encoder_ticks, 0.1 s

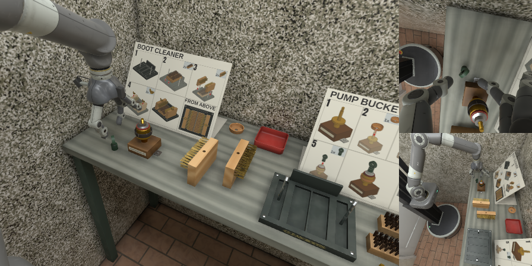R joints -53 34 -31 89 -1 73 -11, 570 310 100, 1 1 -100, 99 14 1, 55, tips 0 -40 176, 30 122 159, 0 38 178, -30 122 159. Torso joints 690. Base. Camera 106 -239 586, 72 35 -60, 47 -88 6
1441,2440,1691,3056,2040,2880,1922,55,0,-40,176,30,122,159,0,38,178,-30,122,159,690,0,0,2048

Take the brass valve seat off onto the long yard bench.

1439,2418,1680,3051,2034,2902,1947,55,0,-40,176,30,125,157,0,38,178,-30,125,157,690,0,0,2048
